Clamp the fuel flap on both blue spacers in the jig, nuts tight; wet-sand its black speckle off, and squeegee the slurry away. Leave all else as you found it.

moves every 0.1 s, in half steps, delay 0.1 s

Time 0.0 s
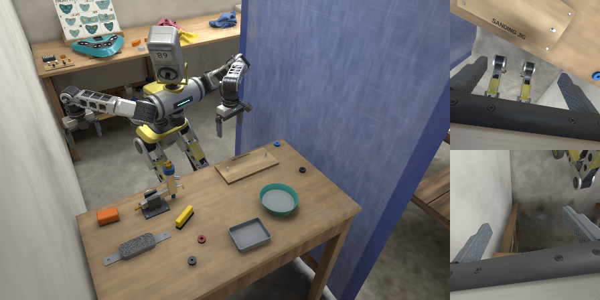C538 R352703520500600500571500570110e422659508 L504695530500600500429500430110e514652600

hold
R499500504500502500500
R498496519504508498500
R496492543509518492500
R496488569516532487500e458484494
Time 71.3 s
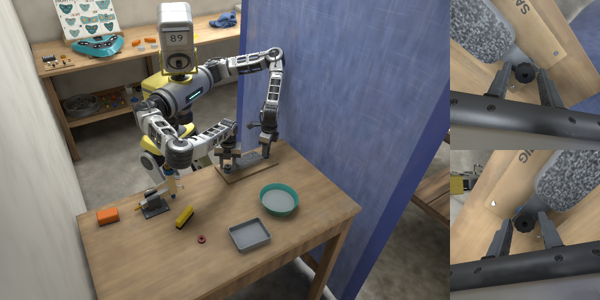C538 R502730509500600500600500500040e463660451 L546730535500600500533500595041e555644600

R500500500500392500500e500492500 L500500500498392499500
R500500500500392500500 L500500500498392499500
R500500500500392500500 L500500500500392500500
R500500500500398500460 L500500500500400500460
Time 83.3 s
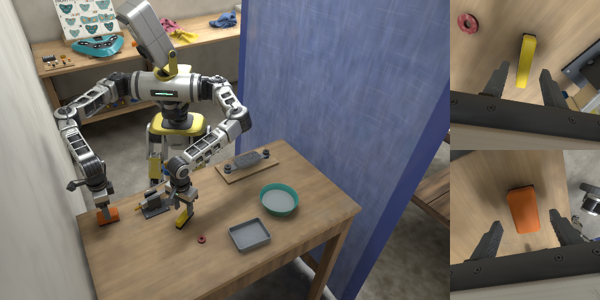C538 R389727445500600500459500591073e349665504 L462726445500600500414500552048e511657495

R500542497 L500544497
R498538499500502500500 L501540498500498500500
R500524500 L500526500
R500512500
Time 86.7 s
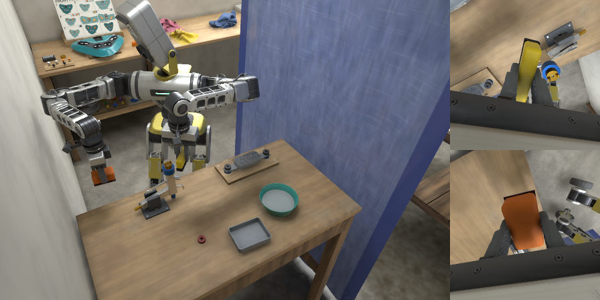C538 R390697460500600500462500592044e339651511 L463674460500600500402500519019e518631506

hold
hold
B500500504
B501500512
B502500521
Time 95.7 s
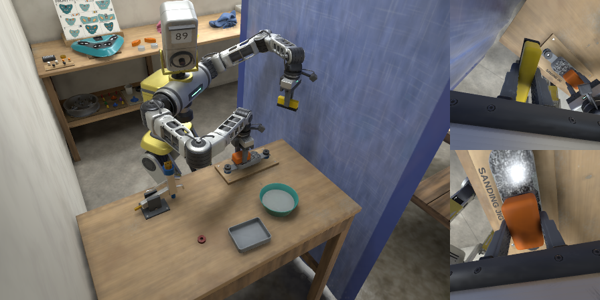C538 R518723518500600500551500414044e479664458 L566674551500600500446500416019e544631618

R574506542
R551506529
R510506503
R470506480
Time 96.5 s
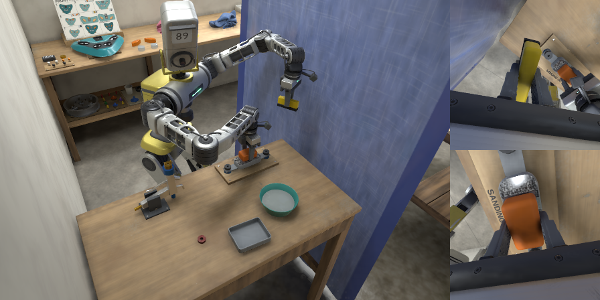C538 R521723520501600501551500414044e481665460 L566674551500600500446500416019e544631618

R488508493
R530508517
R568506537e553494546
R584506545e560496562
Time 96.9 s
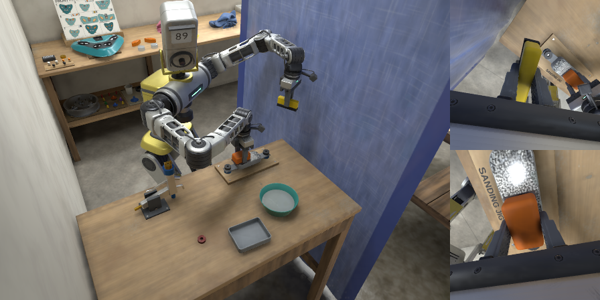C538 R518723519500600500551500414044e479665458 L566674551500600500446500416019e544631618

R575506541
R551506529
R509506505
R468506482
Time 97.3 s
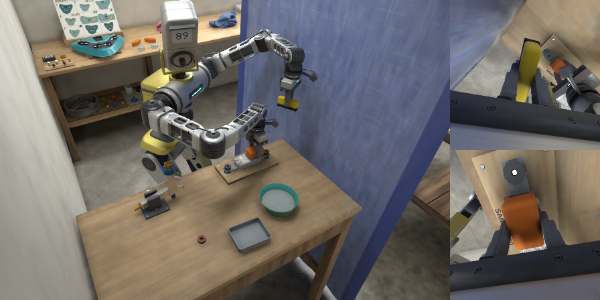C538 R533723527500600500551500414044e489664470 L566674551500600500446500416019e544631618

R435506460
R417506450
R424508454
R447508467
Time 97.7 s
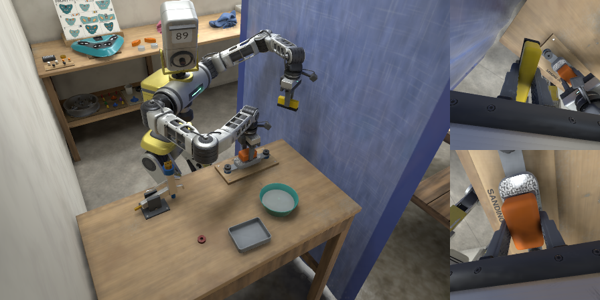C538 R521723520501600501551500414044e481664460 L566674551500600500446500416019e544631618

R489508494
R530508517
R568506537
R583506547
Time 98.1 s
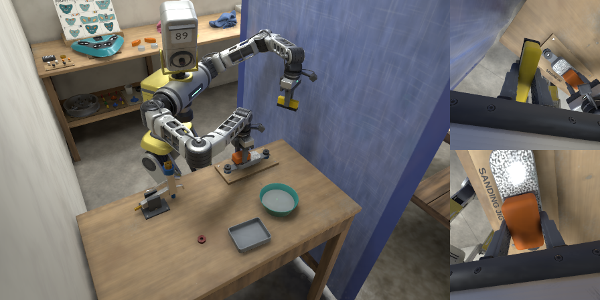C538 R518723518500600500551500414044e479664458 L566674551500600500446500416019e544631618

R574506542
R551506529
R509506505
R470506480
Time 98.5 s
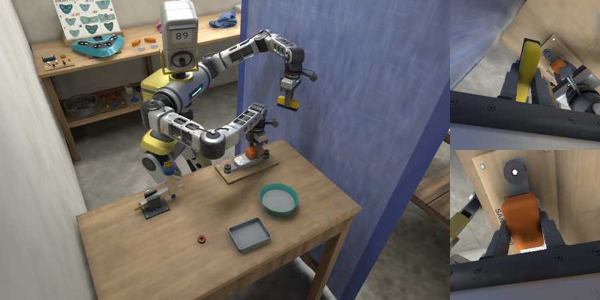C538 R533723527500600500551500414044e489665470 L566674551500600500446500416019e544631618

R435506460
R417506450
R424508454
R447508467
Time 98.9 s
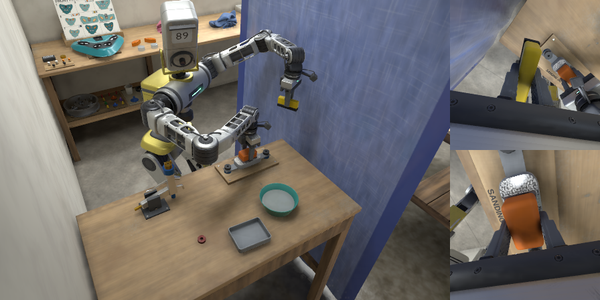C538 R521723520501600501551500414044e481665460 L566674551500600500446500416019e544631618

R488508493
R530508517
R568506537
R583506547e562496560
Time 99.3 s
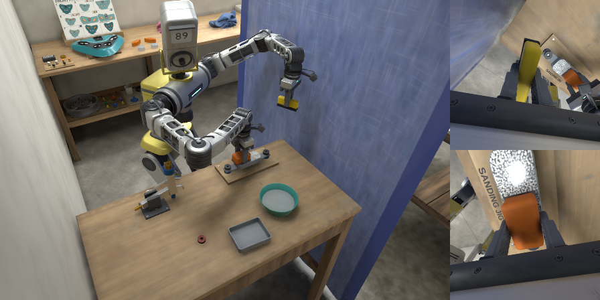C538 R516723518500600500551500414044e479665458 L566674551500600500446500416019e544631618

R574506542
R551506529
R509506505
R470506480
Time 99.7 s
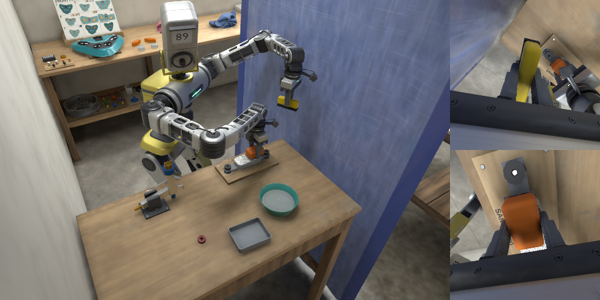C538 R532723527500600500551500414044e490664470 L566674551500600500446500416019e544631618

R435506460
R417506450
R423508455
R446508469
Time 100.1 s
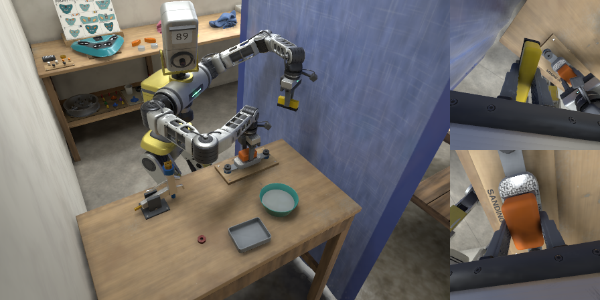C538 R521723520501600501551500414044e481664460 L566674551500600500446500416019e544631618

R488508493
R531508515
R568506537
R585506548
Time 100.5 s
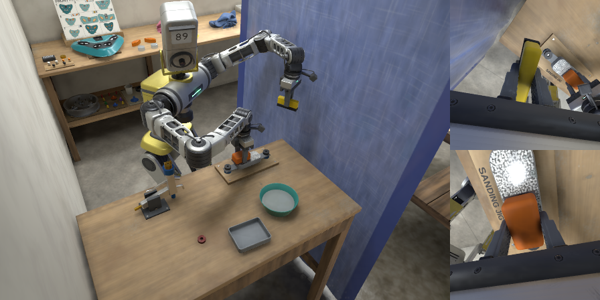C538 R516723518500600500551500414044e479664458 L566674551500600500446500416019e544631618

R574506542
R551506529
R509506505
R470506480
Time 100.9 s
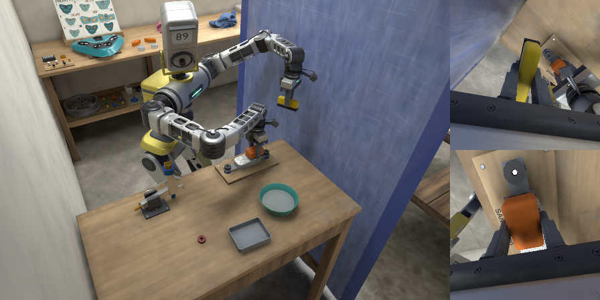C538 R533723527500600500551500414044e490665470 L566674551500600500446500416019e544631618

R435506460
R415506449
R424508454
R448508468
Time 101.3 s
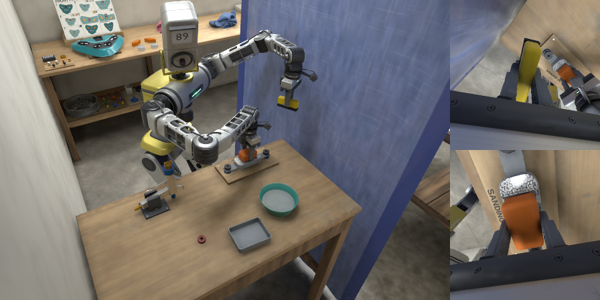C538 R521723520501600501551500414044e481665460 L566674551500600500446500416019e544631618

R489508494
R529508516
R566506536
R585506548
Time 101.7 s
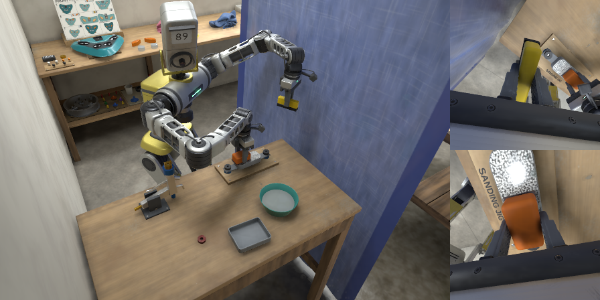C538 R518723518500600500551500414044e479665458 L566674551500600500446500416019e544631618

R576506543
R551506529
R509506505
R470506480e477494471
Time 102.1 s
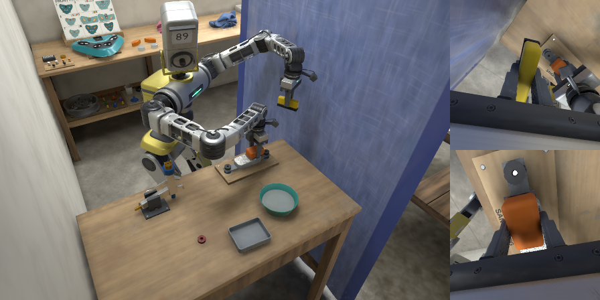C538 R533723527500600500551500414044e490665470 L566674551500600500446500416019e544631618

R433506459
R415506449
R423508455
R444508467
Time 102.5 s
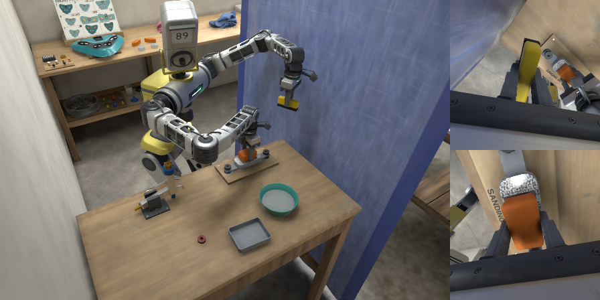C538 R524723522501600501551500414044e481664460 L566674551500600500446500416019e544631618

R470508480
hold
hold
hold
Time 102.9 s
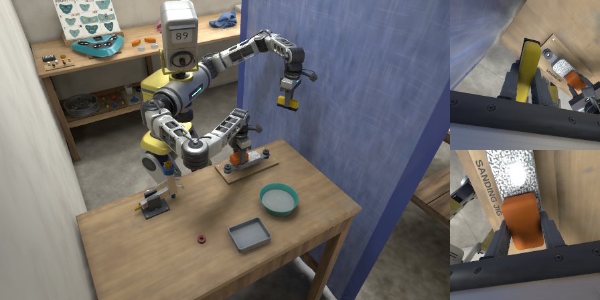C538 R514723516501600501551500414044e475664455 L566674551500600500446500416019e544631618

R497492497 L492512494500504500500
R501476493 L481526485500510500500
R517458475 L465546474500518500500
R533452452 L451564465500524500500
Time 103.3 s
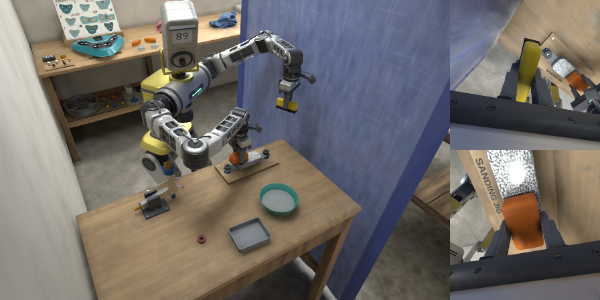C538 R514722516500600500551500414044e475663455 L565676550500600500444500417019e544632618

R548464431 L445576460500526500500
R557482417 L442578458500526500500
R561490413 L442578458500526500500e506522461
R561494416 L442578458500526500500e504522457
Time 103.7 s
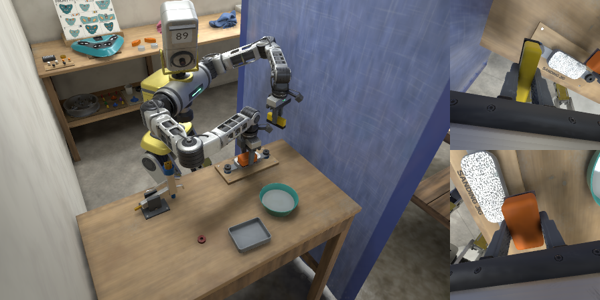C538 R522713504500600500550500414044e471660452 L554691542501600500430500428019e547637612

R558496419 L443582462499526502500
R553496425 L449584464499524502500
R541498443 L465580474500518500500
R526498465 L479568485500512500500
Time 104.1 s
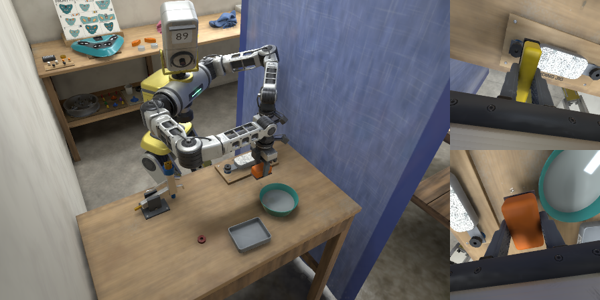C538 R535712486500600501550501414044e472660453 L542709533500600500418500443019e548644603

R513498484 L489548494
L497530500
L500514500
hold
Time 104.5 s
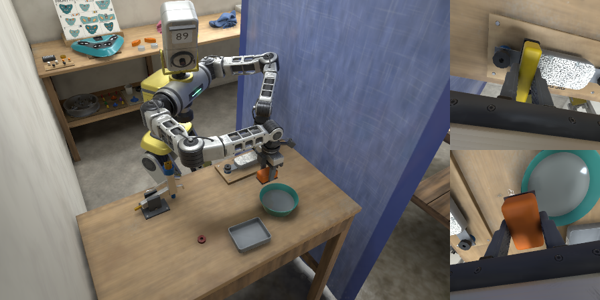C538 R540712479500600500550500414044e473660453 L538722530500600500414500450019e549650599

hold
L489504494
L474504484
L453504475
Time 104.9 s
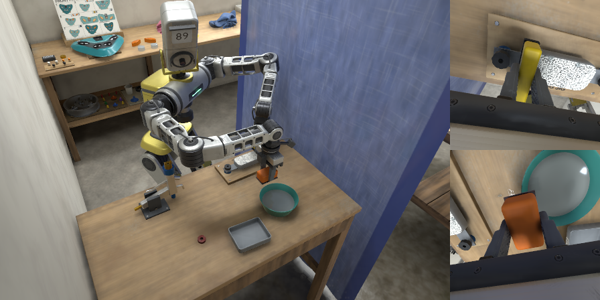C538 R540712479500600500550500414044e473660453 L537722529500600500414500450019e549650598

L440504466e484490453
L431504462e479490444
L429504460e477500443
L429504460
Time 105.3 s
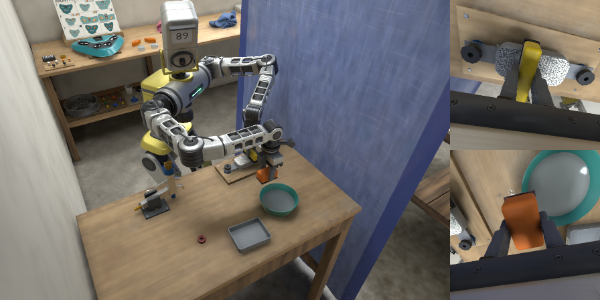C538 R540712479500600500550500414044e473660453 L525722522500600500414500450019e545648589

L434504464
L449504471
L464504481
L480504489
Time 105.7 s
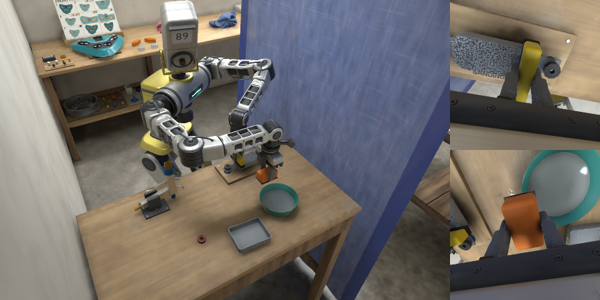C538 R540712479500600500550500414044e473660453 L513722515500600500414500450019e540649578

hold
hold
hold
R500490500 L500490500
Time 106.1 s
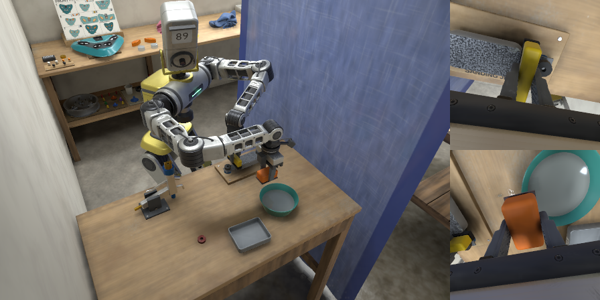C538 R540712479500600500550500414044e473660453 L509722513500600500414500450019e539649576

R500476500 L501476506
R500454500 L501460524
R500436500 L501454550
R500428500 L502464574
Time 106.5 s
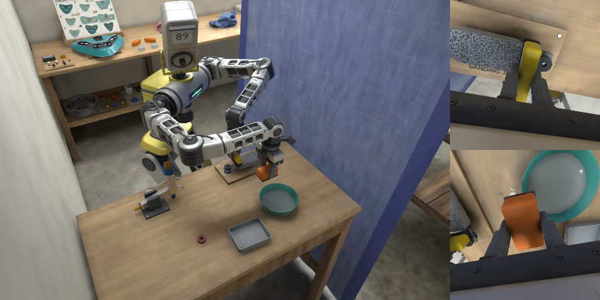C538 R540706479500600500550500414044e473658454 L509718515500600500414500450019e540646579

R500432500 L501480591
R499448502e502468507 L500492598e522478580
R500468500 L503496598
R500486500 L501498594
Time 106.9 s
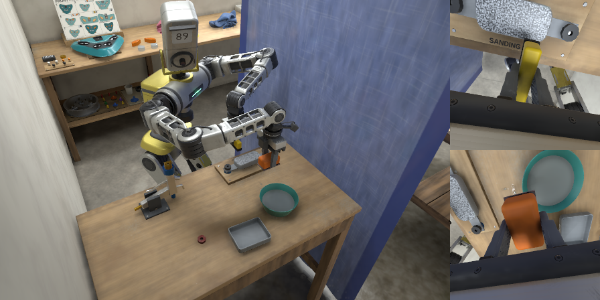C538 R540692479500600500550500414044e473651455 L509712534500600499414500450019e545641595

L500498585
L502498564
L501500540
L500500518
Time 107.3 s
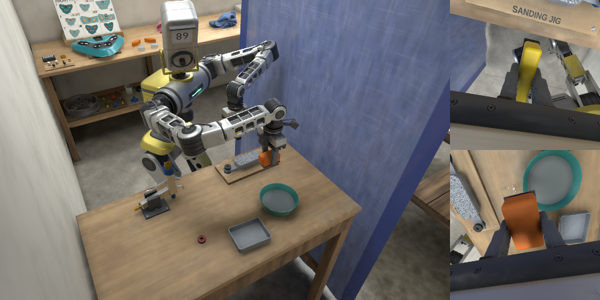C538 R540691479500600500550500414044e474650455 L509712552500600499414500450019e548640611

hold
L500500500
hold
hold
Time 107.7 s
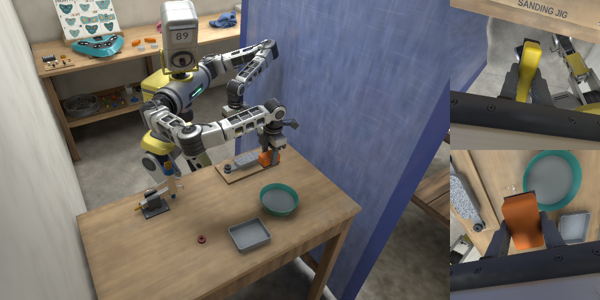C538 R540691479500600500550500414044e474650455 L510712554500600500414500450019e548640613

B500500496
B499500488
B498500479
R498498499 B497500471
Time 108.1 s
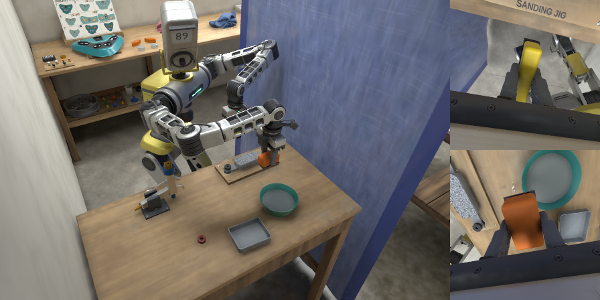C538 R539691478500600500550500413044e472650455 L509712554500600500413500450019e548640612

B497500464
B496500457
R498500499 B496500450
L498500499 B495500443
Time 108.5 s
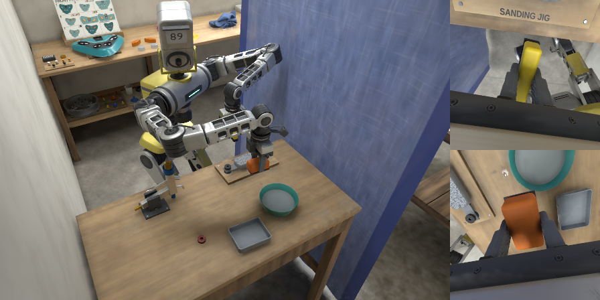C538 R529691470500600500541500409044e458650453 L506712548500600500409500459019e551640600

B495501437
B494501433
B494500429
B494500425
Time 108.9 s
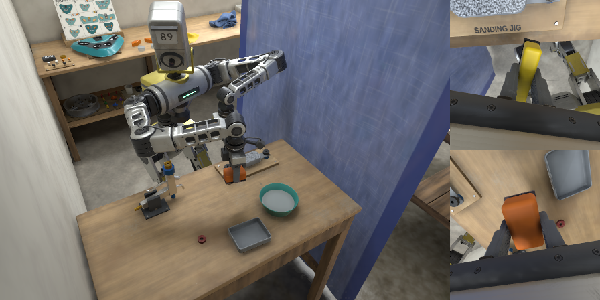C538 R504691455500600500521500402044e433650453 L498712536500600500402500479019e553640580

R498500499 B493501421
B493501420
R499498502 B493500419
B493500419
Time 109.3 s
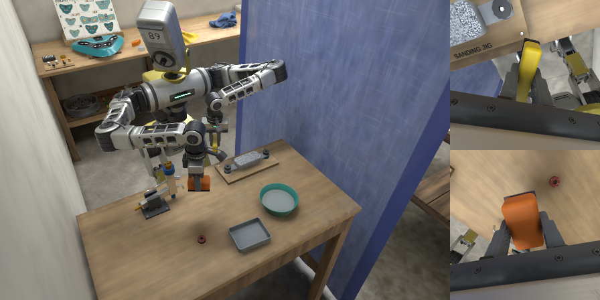C538 R477691446500600500500500400044e403650460 L488712527500600500400500499019e550640555

B493501419
B493501421
B494500424
B494500427
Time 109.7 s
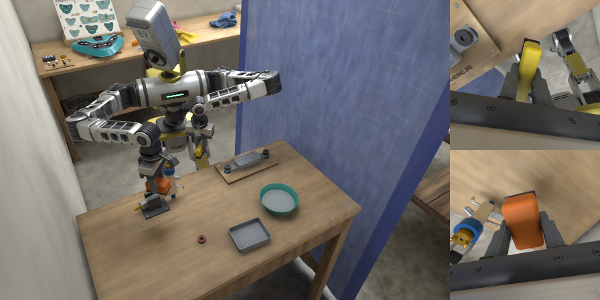C538 R438691443501600500473500404044e375650475 L471712518500600500404500527019e540640531

B494501431
B494501436
B495500441
B496500447
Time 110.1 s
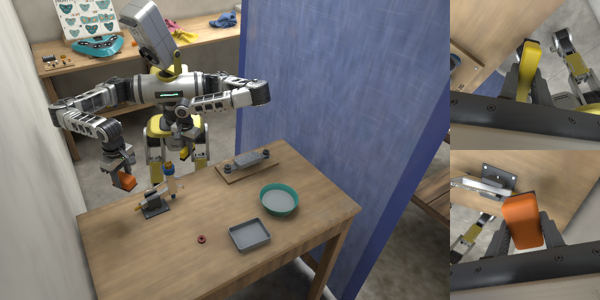C538 R412691448501600500455500411044e354650493 L459712514500600500411500545019e527640512

B497500454
R503500500 B497500462
B497500469
B498500477
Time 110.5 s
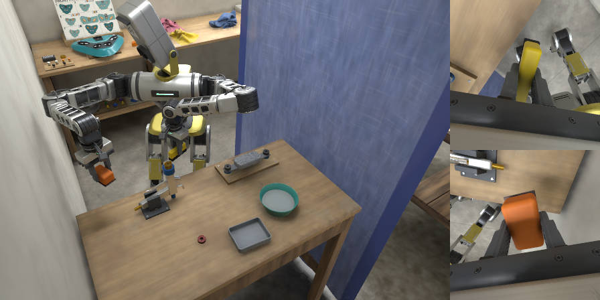C538 R390691455501600500441500420044e342650507 L447712513500600500420500559019e517640501

B499500485
R503498500 L503500500 B499500493
R503498500
hold
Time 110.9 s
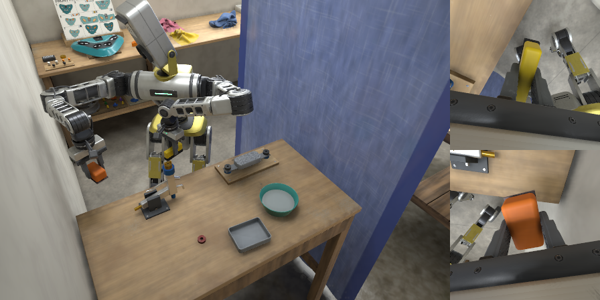C538 R384691458501600500436500423044e339650513 L444712513500600500423500563019e513640498

hold
hold
R500500500
hold
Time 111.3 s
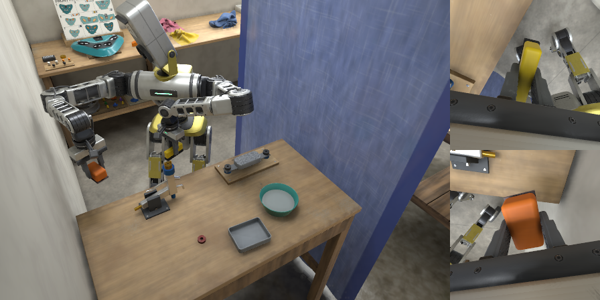C538 R384691458500600500437500423044e339650513 L444712513500600500423500563019e513640498

hold
R501506498500512500500 L510498490
R502512494500530500500 L526498477500498500500
R504526488500554500500 L548496459500496500500
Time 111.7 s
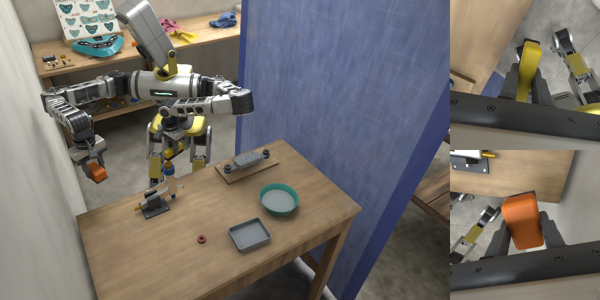C538 R384691458500600500434500425044e339650513 L445712513500600500423500563019e514640498

R505538484500576500500 L565494442500496500500
R508550478500588500500 L574494431500494500500
R509558476500592500500 L575496427500492500500
R509564476500596500500 L572500422498494499500e553512536
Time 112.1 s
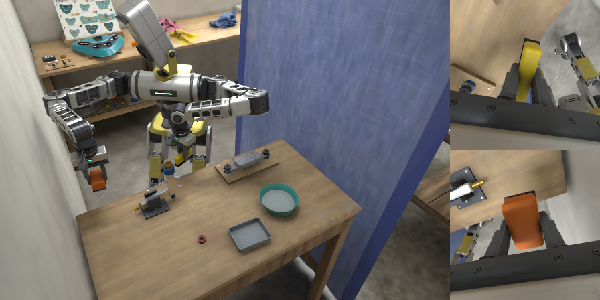C538 R386699455500600500405500469044e341653511 L458711501499600500420499561019e530644505

R509564474498596499500 L565502416498494499500
R507564475498596499500 L552504411498492499500
R509564476500596500500 L539510405500492500500
R506566479500594500500 L515518402500494500500
